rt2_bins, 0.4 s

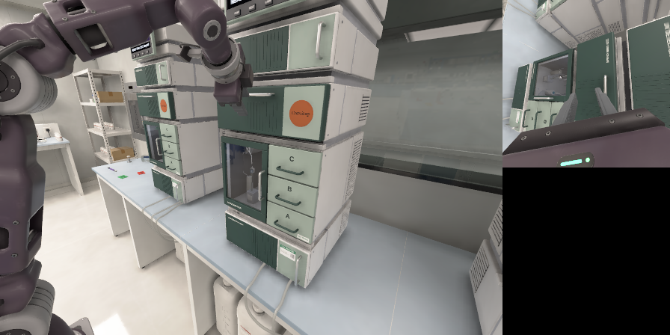R 592 -23 1419, 78 42 -45, 39 23 89, 42. Camera 181 -400 1429, 72 61 -33, 65 -76 0

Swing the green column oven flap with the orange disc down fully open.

0 143 127 148 158 113 100 158
